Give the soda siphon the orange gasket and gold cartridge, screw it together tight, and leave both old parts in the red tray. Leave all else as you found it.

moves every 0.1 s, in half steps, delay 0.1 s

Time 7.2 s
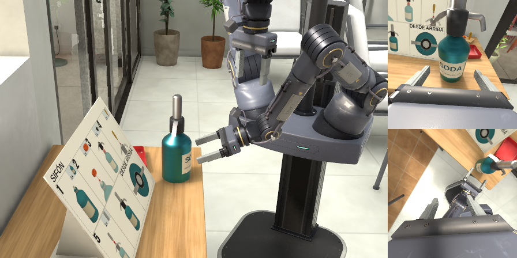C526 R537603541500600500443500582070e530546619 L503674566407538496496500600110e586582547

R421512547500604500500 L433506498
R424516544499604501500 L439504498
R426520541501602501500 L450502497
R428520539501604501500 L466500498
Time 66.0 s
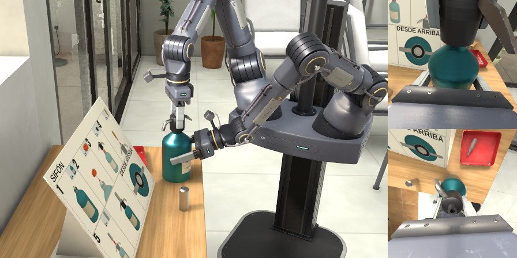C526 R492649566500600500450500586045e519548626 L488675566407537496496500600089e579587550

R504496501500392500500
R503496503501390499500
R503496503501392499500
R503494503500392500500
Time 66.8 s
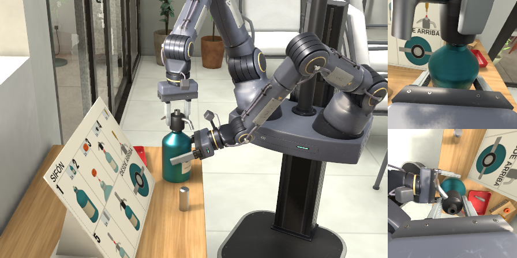C526 R492648566500600500414500449046e514549630 L488675566407538496496500600089e579587550

R503498500500390500500
R503496500500392500500 L503504500
R504496501500392500500
R501496501500390500500
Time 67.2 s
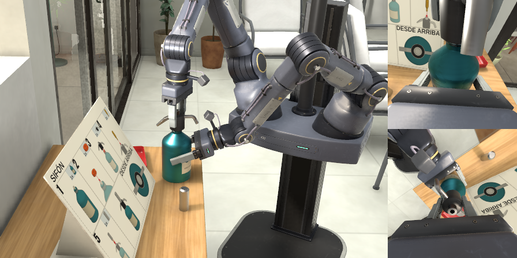C526 R492648566500600500477500403045e511550631 L488675566407538496496500600089e580587550

R501496501499392501500
R501496501500392500500
R501496501500392500500
R503498500500392500500
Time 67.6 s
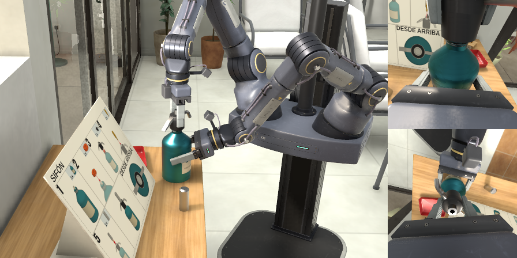C526 R492648566500600500553500415045e509552632 L488675566407538496496500600089e580587550

R503498500499400501500
R503498500499416501500
R501496501500442500500
R501496501500474500500
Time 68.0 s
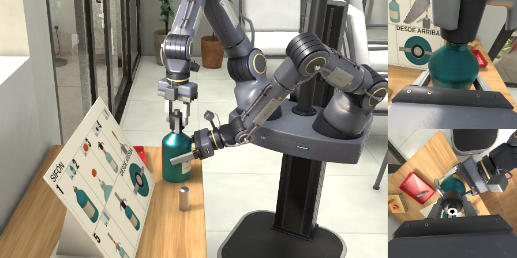C526 R492648566500600500592500460045e507552634 L488675566407538496496500600089e580587550

R503498500500494500500
R503498500
hold
R501490501
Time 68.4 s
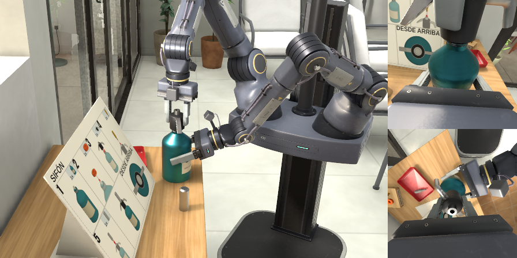C526 R492648566500600500593500463045e507553633 L488675566407538496496500600089e580587550

R501476501
R503456497500506500500
R505438491500514500500
R506446470500528500500
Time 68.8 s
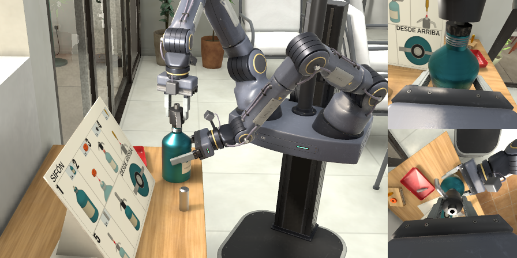C526 R492640565500600500591500459045e509551635 L488675566407538496496500600089e580587550

R508470439500548500500
R508506412500568500500
R509534396501586501500
R510550395500598500500
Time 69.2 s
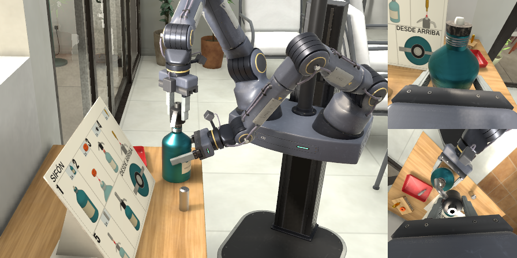C526 R493640548500600500563500422045e506556621 L488675566407538496496500600089e580587550

R512560396499606501500
R509562405499608501500
R511564409499608501500
R508566412499608501500
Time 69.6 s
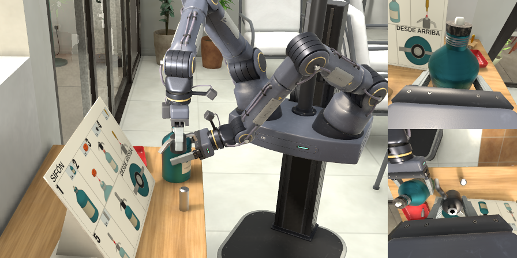C526 R495653528500600501491501400045e508565599 L488675566407538496496500600089e579587550

R508570412499608501500
R508576412499610501500
R508582412499608501500
R508586415500598500500
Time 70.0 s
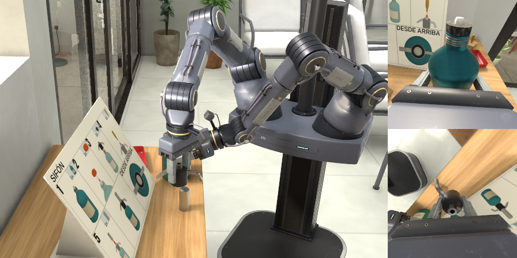C526 R496669509500600501422500437045e514581579 L488675566407538496496500600089e579587550

R507586425497584500500
R507580446497564500500
R503568470499540501500
R500552489500520500500
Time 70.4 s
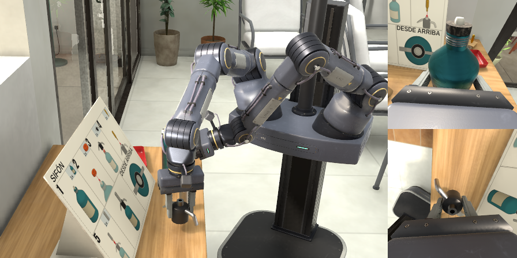C526 R497686496500600500402500480045e518601568 L488675566407538496495500600089e579587550

R500532497
R501516501
R501504501499500501500
hold
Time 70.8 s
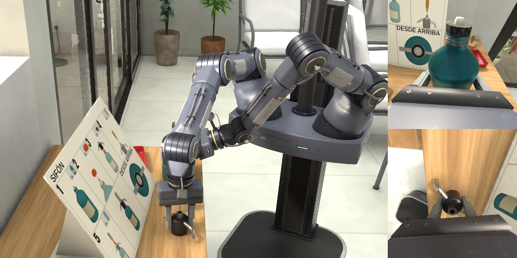C526 R497691496500600500402500483045e518605567 L488675566407538496496500600089e579587550

hold
R500500503500500500517
hold
hold
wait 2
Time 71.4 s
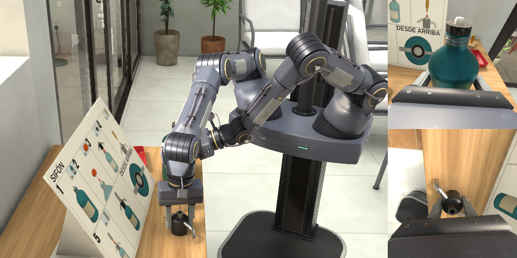C526 R497691496500600500402500483055e518605567 L488675566407538496496500600089e579587550

hold
R503496500
R503482500
R501464501
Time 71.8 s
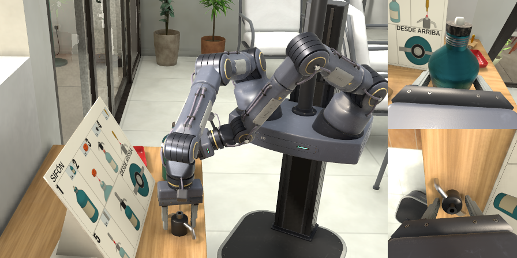C526 R497690496500600500402500483062e518604567 L488675566407538496496500600089e579587550

R503438503500502500500
R502420507500504500500
R501404525500514500500
R496398551500526500500
